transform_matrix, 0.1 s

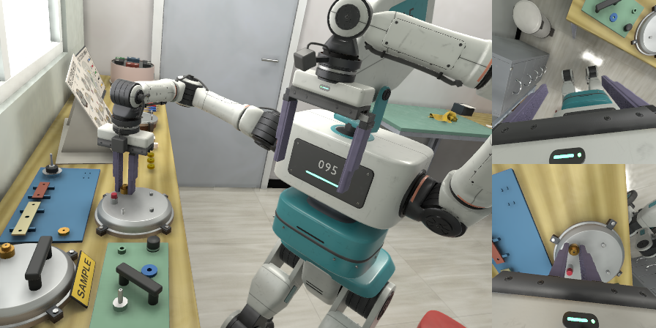R 390 -434 856, 0 0 -100, -54 84 0, 24. L 303 36 1103, 0 0 -100, 0 -100 0, 128. Base. Camera 839 305 1360, -72 -56 -42, -66 73 16
right matrix: -0.841 -0.541 -0.003 0.390 -0.541 0.841 -0.001 -0.434 0.003 0.000 -1.000 0.856; gripper: 0.024
left matrix: 1.000 0.000 0.000 0.303 0.000 -1.000 -0.001 0.036 0.000 0.001 -1.000 1.103; gripper: 0.128
base: 0.000 0.000 0.000

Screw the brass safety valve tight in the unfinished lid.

right matrix: -0.995 -0.101 -0.002 0.390 -0.101 0.995 0.000 -0.434 0.002 0.000 -1.000 0.856; gripper: 0.020
left matrix: 1.000 0.000 0.000 0.303 0.000 -1.000 -0.002 0.036 0.000 0.002 -1.000 1.103
